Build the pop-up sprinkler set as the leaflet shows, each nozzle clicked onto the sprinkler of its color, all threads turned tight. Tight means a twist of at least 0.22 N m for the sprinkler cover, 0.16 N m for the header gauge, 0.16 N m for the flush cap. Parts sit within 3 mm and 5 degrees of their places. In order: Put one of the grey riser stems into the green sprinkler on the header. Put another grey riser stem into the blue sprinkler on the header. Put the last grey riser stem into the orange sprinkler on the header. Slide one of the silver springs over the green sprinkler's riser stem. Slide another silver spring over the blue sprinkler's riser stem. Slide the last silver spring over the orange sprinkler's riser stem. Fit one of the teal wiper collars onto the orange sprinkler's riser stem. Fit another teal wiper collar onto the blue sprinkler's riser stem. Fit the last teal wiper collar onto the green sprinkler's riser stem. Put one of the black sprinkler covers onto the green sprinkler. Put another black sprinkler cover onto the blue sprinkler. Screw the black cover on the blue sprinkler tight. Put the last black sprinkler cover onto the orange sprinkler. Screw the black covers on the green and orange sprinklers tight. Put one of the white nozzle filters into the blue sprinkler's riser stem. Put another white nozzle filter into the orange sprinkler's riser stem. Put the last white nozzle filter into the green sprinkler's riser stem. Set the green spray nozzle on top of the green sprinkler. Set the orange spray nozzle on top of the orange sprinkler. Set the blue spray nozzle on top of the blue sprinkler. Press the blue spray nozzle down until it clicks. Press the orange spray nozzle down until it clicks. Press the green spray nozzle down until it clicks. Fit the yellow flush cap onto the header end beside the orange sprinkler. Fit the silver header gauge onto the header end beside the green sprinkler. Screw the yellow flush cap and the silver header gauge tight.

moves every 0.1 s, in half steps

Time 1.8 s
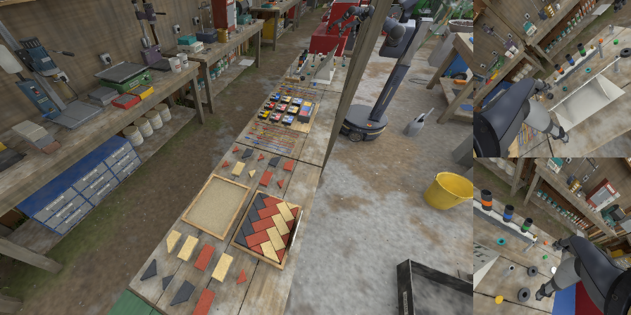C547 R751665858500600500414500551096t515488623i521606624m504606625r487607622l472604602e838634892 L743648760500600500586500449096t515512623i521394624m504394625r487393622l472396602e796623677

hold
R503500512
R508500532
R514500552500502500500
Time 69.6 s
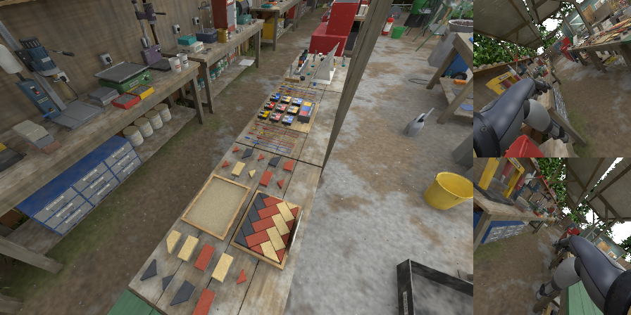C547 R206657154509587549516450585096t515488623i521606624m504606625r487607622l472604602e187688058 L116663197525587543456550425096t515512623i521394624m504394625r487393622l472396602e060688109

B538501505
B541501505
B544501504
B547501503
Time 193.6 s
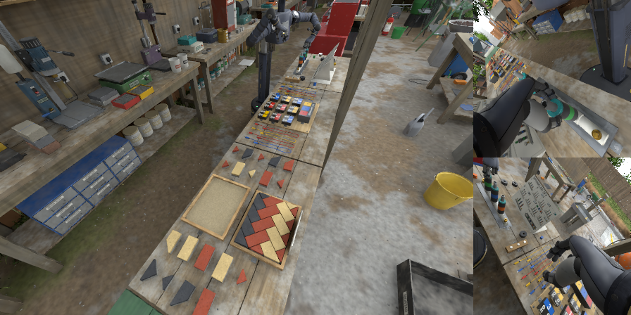C547 R588638721500600501600500507027t515526624i523568626m507568625r490540566l479539559e524646752 L687704862500600500579500561034t515479624i524430625m506430625r490457556l478458551e712647952

Lt500501500i500499500m500499500
Lt500502500i500497500m500497500
Lt500503499i500496499m500496499
Lt500503500i500496500m500496500
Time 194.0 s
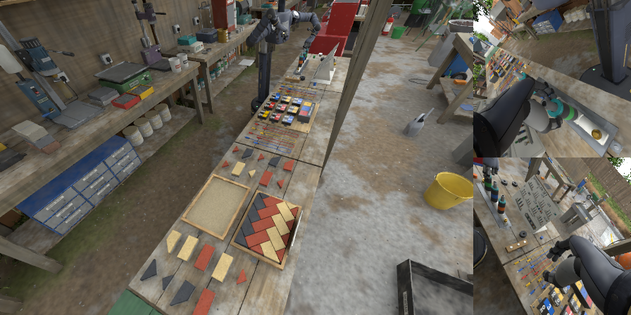C547 R588638721500600501600500507027t515526624i523568626m507568625r490540566l479539559e524646752 L687704862500600500579500561041t515482624i524426625m506426625r490457556l478458551e712647952

L500498500t500502500i500497500m500496500r500501502l500501501
Li500498500r500503503l500502505
Lr500501505l500501504
Lr500501503l501502504
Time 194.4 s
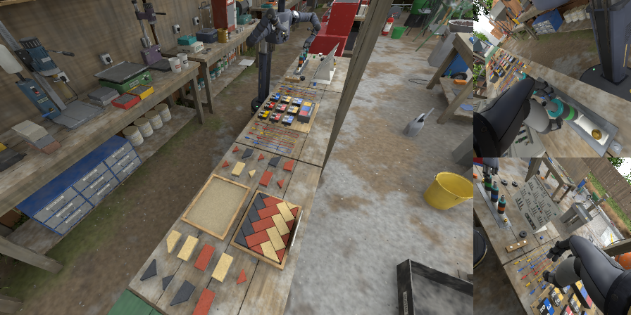C547 R588638721500600501600500507027t515526624i523568626m507568625r490540566l479539559e524646752 L687704862500600500579500561045t515484624i524424625m506423625r490459560l478460555e712647952

L500490500r500500502l501501504
L500470500r500500502l501501504
L500450500r500500502
L499432502r500500502
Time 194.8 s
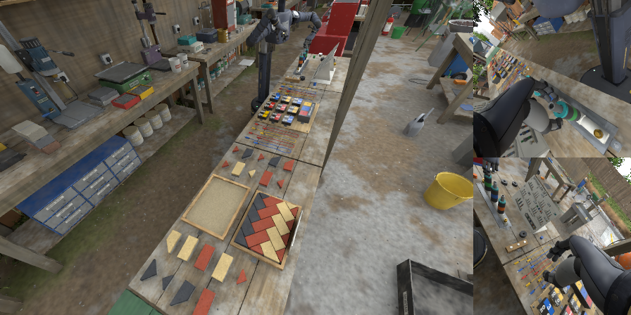C547 R588638721500600501600500507027t515526624i523568626m507568625r490540566l479539559e524646752 L687696862500600500579500561045t515484624i524424625m506423625r490459563l479461559e712645952

L510438498502496501500r500500502l500500501
L529460493502486501500r500500502
L552484486499476502500t500508500i499491500m500491500r500500502
L574504483500470500500t500511500i499488500m500488500
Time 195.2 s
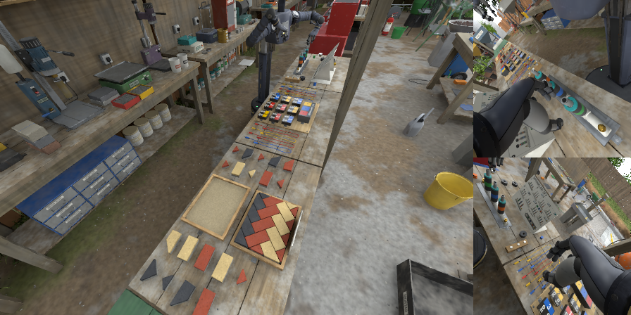C547 R588638721500600501600500507027t515526624i523568626m507568625r490540566l479539559e524646752 L695688860500600500571500571054t515488624i524419625m506418625r490459565l479461559e712643953

L583518481500468500500r500501501
L583524481500466500500m500496500
L583528482500464500500
L584530483501464498500
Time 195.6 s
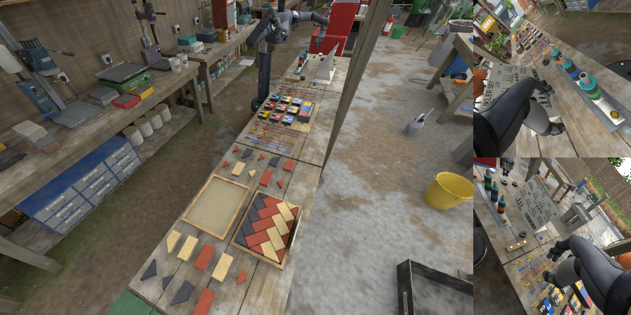C547 R588638721500600501600500507027t515526624i523568626m507568625r490540566l479539559e524646752 L714694856499600500550500587068t515495624i523412625m506412625r490460566l479461560e712644952

L583532487501466498500
L583534491498466499500
L583536496498466499500e504500495
L580538503501466498500e504498495
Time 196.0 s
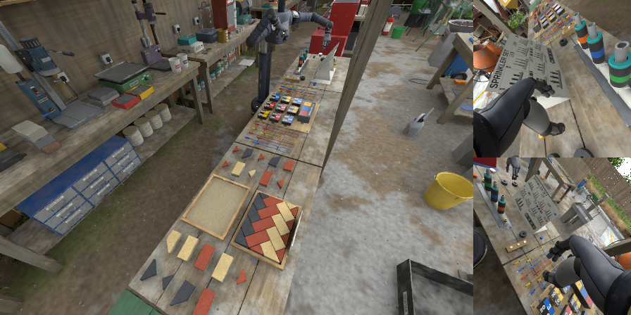C547 R588638721500600501600500508027t515526624i523568626m507568625r490540566l479539559e524646752 L732702854499600500525500597068t515495624i523412625m506412625r490460566l479461560e714646950

L577540510501466498500e502504496
L572548519501464498500e497508501
L571550523499464497500
L570550525499466497500
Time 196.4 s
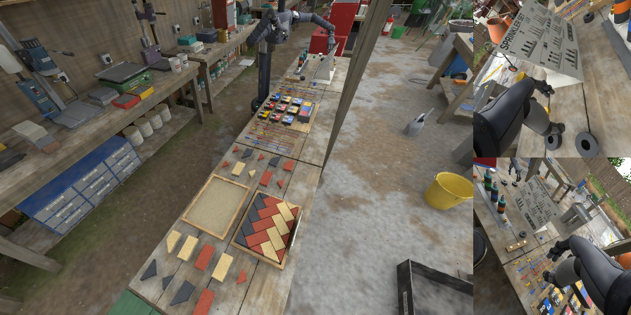C547 R588638721500600501600500507027t515526624i523568626m507568625r490540566l479539559e524646752 L748712858500600500499500600068t515495624i523412625m506412625r490460566l479461560e713647950

L570550525500466500500
L570548525500466500500
L566546523501468498500
L560542523501470498500
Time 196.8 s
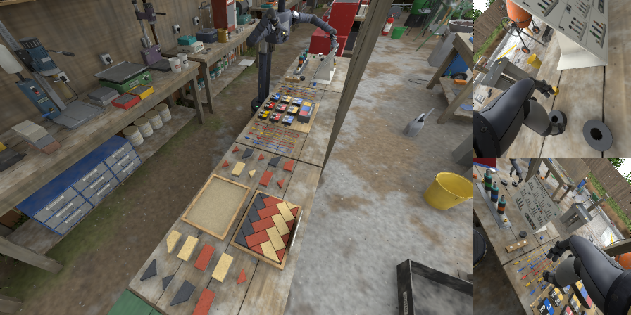C547 R588638721500600501600500507027t515526624i523568626m507568625r490540566l479539559e524646752 L763723864499600500474500596068t515495624i523412625m506412625r490460566l479461560e714650948

L551536519500474500500
L544528515501478498500
L528520511501486498500
L511508505
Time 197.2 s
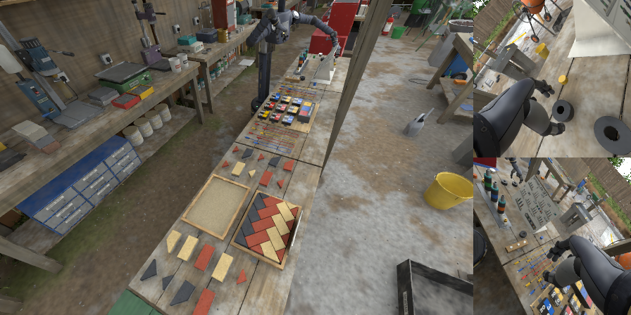C547 R588638721500600501600500507027t515526624i523568626m507568625r490540566l479539559e524646752 L771728867499600500461499592068t515495624i523412625m506412625r490460566l479461560e715653946

hold
hold
hold
L501512498499500497500
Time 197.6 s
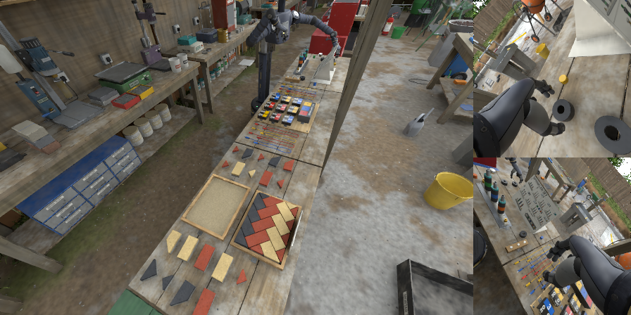C547 R588638721500600501600500507027t515526624i523568626m507568625r490540566l479539559e524646752 L772728867500600500461500592068t515495624i523412625m506412625r490460566l479461560e715653946

L501524498
L499532497
L499536497
L500532500
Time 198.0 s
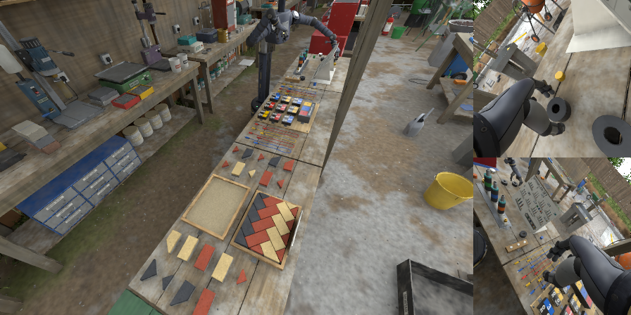C547 R588638721500600501600500507027t515526624i523568626m507568625r490540566l479539559e524646752 L771736866500600500461500592068t515495624i523412625m506412625r490460566l479461560e715656944

L500522500t500495500i500505500m500504500
L500514500t500494500i500506500m500505500
L500508500t500494500i500506500m500505500
Lt500495500i500505500m500505500
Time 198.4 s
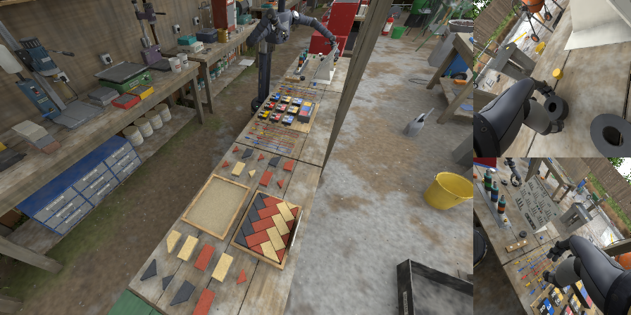C547 R588638721500600501600500507027t515526624i523568626m507568625r490540566l479539559e524646752 L772738866501600500461500592056t515489624i523418625m506417625r490460566l479461560e715658943

Lt500496500i500505500m500505500
Lt500496500i500505500m500505500
Lt500501500i501500500m500505500
Lm500505500
Lt500497500i500501500m500501500
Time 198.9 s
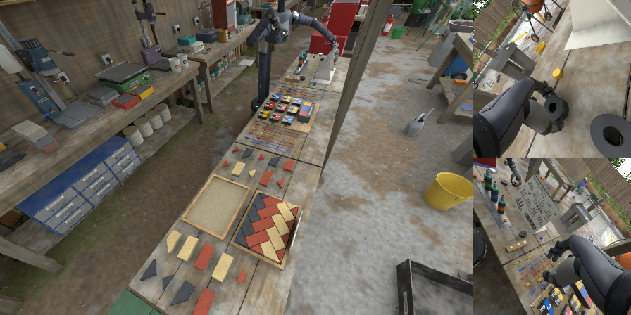C547 R588638721500600501600500507027t515526624i523568626m507568625r490540566l479539559e524646752 L772738866501600500461500592052t515489624i524421625m506423626r490460566l479461560e715658943

Lt501488499i499505500m500503499r500499498l500499498
Lt501481498i499508499m500505498r500500497l501500497
Lt501482498i499508499m500508498l501500497
Lt501482498i499510499m500510498r500500497l501499497
L500496500t501482497r500500497l501500498
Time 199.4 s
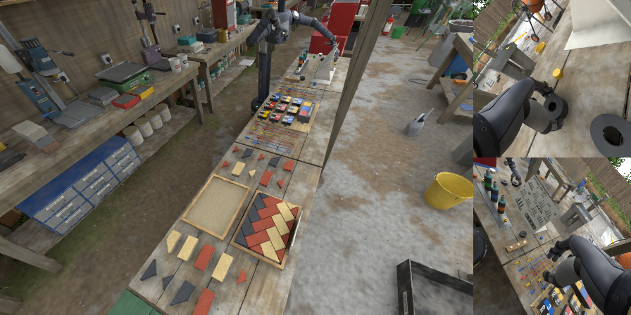C547 R588638721500600501600500507027t515526624i523568626m507568625r490540566l479539559e524646752 L772738866501600500461500592048t515485625i524422625m506423625r491460562l479461556e715658943

L497480501500498500500l500500498
L490462498500496500500r500500497l500500498
L468450494500490500500
L442446492500484500500r499499497l500499498
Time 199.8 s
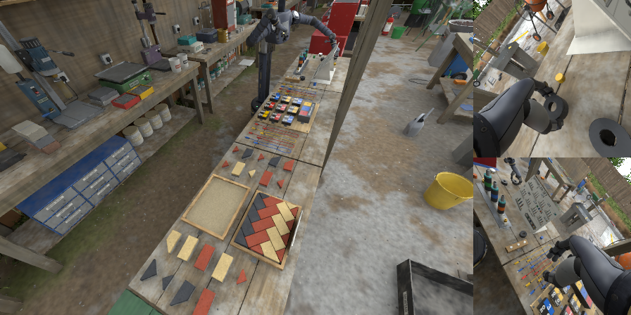C547 R588638721500600501600500507027t515526624i523568626m507568625r490540566l479539559e524646752 L769731866501600500457500590048t515485624i524422625m506423626r491460559l479460553e714654947

L422446487500482500500
L412448482499480502500
L409452479499478502500t500482497r500499499l500499499
L409454472499478502500
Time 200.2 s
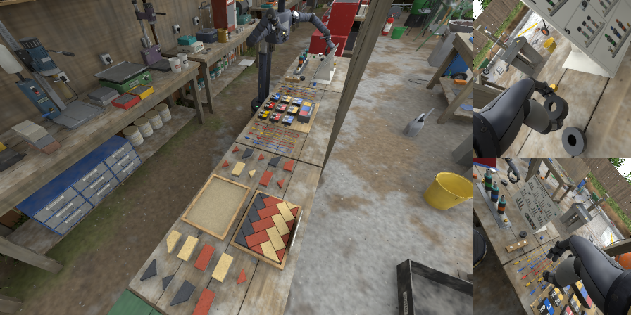C547 R588638721500600501600500507027t515526624i523568626m507568625r490540566l479539559e524646752 L750720862501600500444501583048t515485624i524422625m506423626r490459557l478459552e710647954

L416452458499478502500
L424452444499478502500r500499499l500499499e518514469
L435454431499478502500e532524444
L444458424502478501500
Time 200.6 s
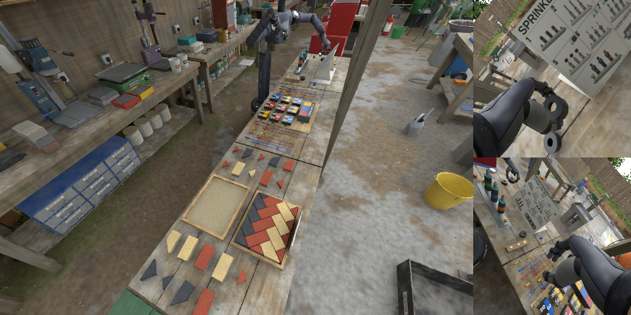C547 R588638721500600501600500507027t515526624i523568626m507568625r490540566l479539559e524646752 L733709850501600499431501572048t515485624i524422625m506423626r490458556l478458551e714649949

L453460428502482501500
L459466440500484500500
L467472452500488500500
L474478464500490500500
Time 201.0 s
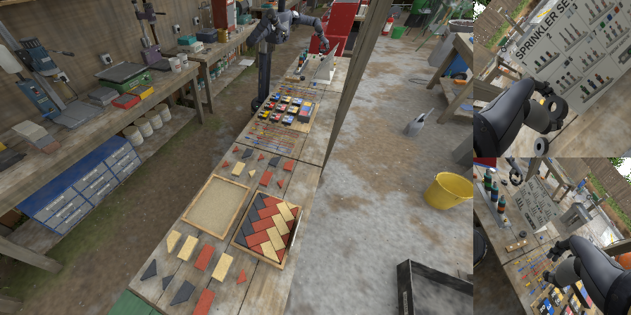C547 R588638721500600501600500507027t515526624i523568626m507568625r490540566l479539559e524646752 L724702837501600500423501563048t515485624i524422625m506423626r490458556l478458551e721656932

L487488481
hold
hold
hold
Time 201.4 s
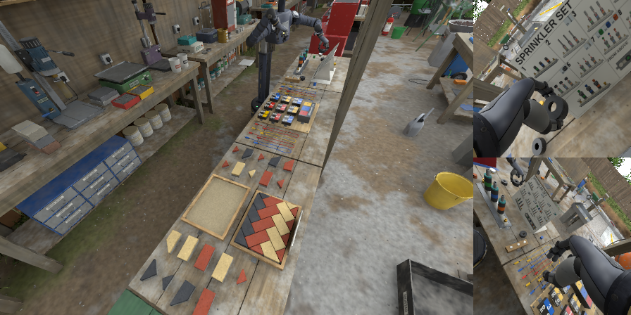C547 R588638721500600501600500507027t515526624i523568626m507568625r490540566l479539559e524646752 L722700834501600500421501561048t515485624i524422625m506423626r490458556l478458551e722657929

hold
B500500501
B500500511
L500500500 B500500528
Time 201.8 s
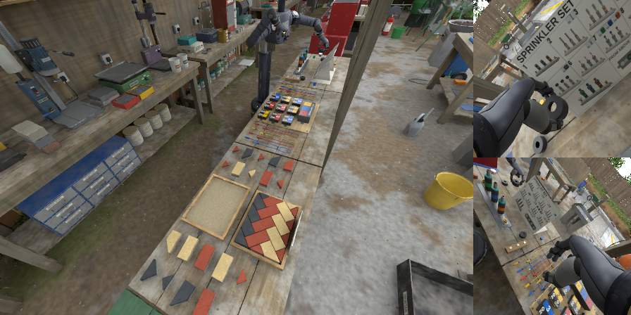C547 R591638721500600501600499510027t515526624i523568626m507568625r490540566l479539559e526646752 L723700837501600500420501560048t515485624i524422625m506423626r490458556l478458551e721657930

R504500502 L501500503 B500500543
B500500546
B500500537
B500500518
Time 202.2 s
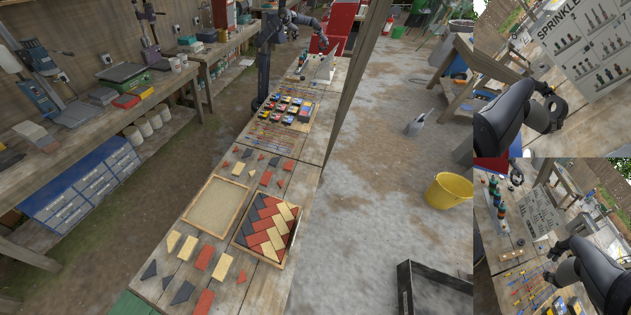C547 R610638722500600501598500522027t515526624i523568626m507568625r490540566l479539559e541646744 L727700853500600500413500549048t514485624i524422625m506423626r490458556l478458551e713657945

R495500498 L497498497 B493500503
B478500498
L494496499500500500500 B464500498
B456500499
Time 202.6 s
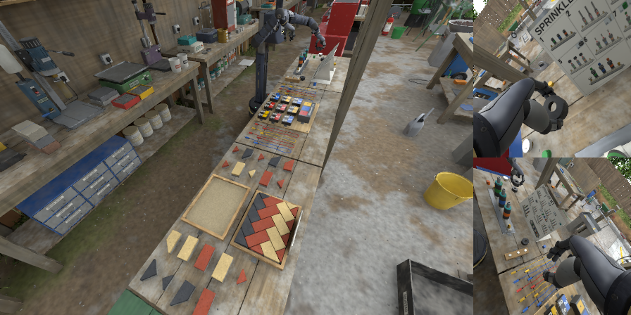C547 R601638727500600501598500522027t515526624i523568626m507568625r490540566l479539559e535646748 L718700858500600500413500550048t514485624i524422625m506423626r490458556l478458551e705657950

B456500500
B465500500
L506504496 B481500500
R511506490 B495500506
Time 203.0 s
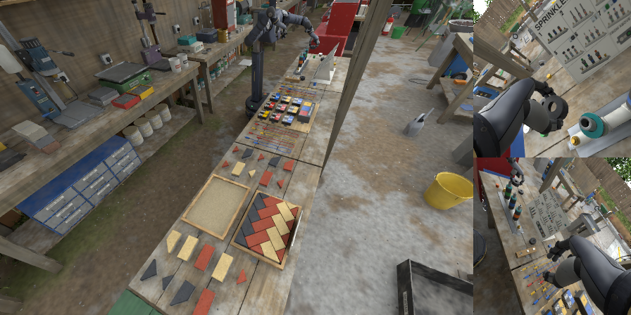C547 R588637735501600500598499521027t515526624i523568626m507568625r490540566l479539559e522646756 L705699866501600500413501550048t514485624i524422625m506423626r490458556l478458551e693657958

B501500521
L506504501 B502500537
R501498507 B501500542
R499496508 B500500533
